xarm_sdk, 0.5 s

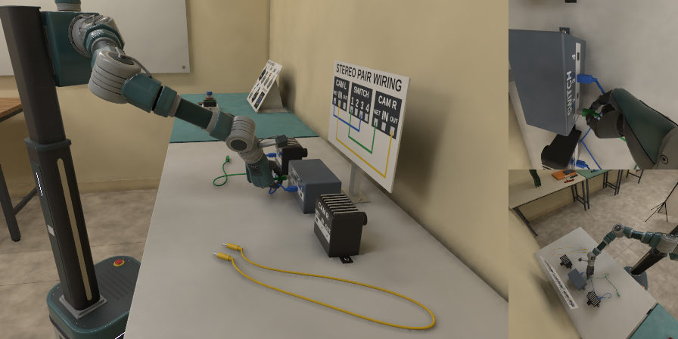R 272 -675 59, 94 17 -31, -27 -22 -94, 0, tips 23 51 119, 22 72 127, 5 40 64, -10 37 59, -21 38 54. Base. Camera -524 -1237 463, 72 59 -37, 63 -77 0
arm.set_servo_cartesian([272.0, -674.6, 59.3, -108.1, -9.3, -76.6])
arm.set_gripper_position(0)
arm.move_thumb(23.4, 51.4, 119.3)
arm.move_index(21.7, 72.4, 127.2)
arm.move_middle(5.1, 40.3, 63.9)
arm.move_ring(-9.7, 37.5, 58.5)
arm.move_little(-21.4, 37.8, 54.2)
base.move(0.0, 0.0, 0.0)

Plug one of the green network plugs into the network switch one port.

arm.set_servo_cartesian([276.6, -677.9, 59.0, -109.5, -6.2, -75.9])
arm.move_thumb(24.5, 64.5, 112.2)
arm.move_index(21.0, 56.6, 123.8)
arm.move_middle(5.0, 40.3, 63.8)
arm.move_ring(-10.3, 37.1, 59.2)
arm.move_little(-20.4, 37.4, 54.9)
base.move(-0.1, -0.2, 0.0)
